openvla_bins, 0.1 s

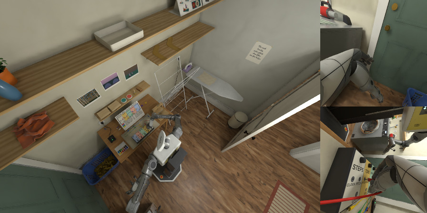R -206 321 1893, -74 48 46, 18 81 -56, 0, tips 18 41 123, 19 61 124, 7 48 68, -11 46 60. L -388 988 1509, -75 29 60, 14 -80 58, 104, tips 9 10 133, 25 -112 135, 6 -113 135, -11 -113 131. Base. Camera 2603, 0 -55 -84

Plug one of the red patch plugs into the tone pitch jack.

128 129 129 128 128 128 0 128 128 128 128 128 128 128 128 128 128 128 128 128 128 128 128 128 128 255 128 128 128 128 128 128 128 128 128 128 128 128 128 128 128
